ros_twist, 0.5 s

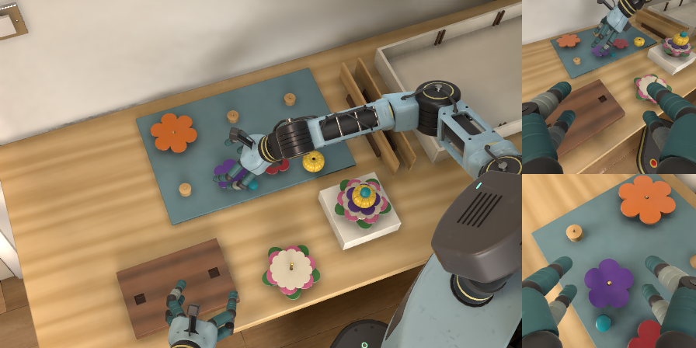R 602 -114 75, 59 22 -77, 35 -94 0, 78, tips 19 -47 131, 19 47 131, -19 47 131, -19 -47 131. L 429 201 210, 33 -80 -50, -92 -38 0, 81, tips 19 49 131, 19 -49 131, -19 -49 131, -19 49 131. Base. Camera 150 486 1476, 24 -39 -89, -82 -56 3

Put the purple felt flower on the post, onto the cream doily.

right_twist: {linear: {x: 0.000, y: 0.001, z: -0.030}, angular: {x: 0.00, y: 0.00, z: 0.00}}
right_gripper: {position: 0.077}
right_thumb: {thumb_x: 0.000, thumb_y: 0.000, thumb_z: 0.000}
right_index: {index_x: 0.000, index_y: 0.000, index_z: 0.000}
right_middle: {middle_x: 0.000, middle_y: 0.000, middle_z: 0.000}
right_ring: {ring_x: 0.000, ring_y: 0.000, ring_z: 0.000}
left_twist: {linear: {x: 0.000, y: 0.000, z: 0.000}, angular: {x: 0.00, y: 0.00, z: 0.00}}
left_gripper: {position: 0.082}
left_thumb: {thumb_x: 0.000, thumb_y: 0.000, thumb_z: 0.000}
left_index: {index_x: 0.000, index_y: 0.000, index_z: 0.000}
left_middle: {middle_x: 0.000, middle_y: 0.000, middle_z: 0.000}
left_ring: {ring_x: 0.000, ring_y: 0.000, ring_z: 0.000}
cmd_vel: {linear: {x: 0.000, y: 0.000}, angular: {z: 0.000}}
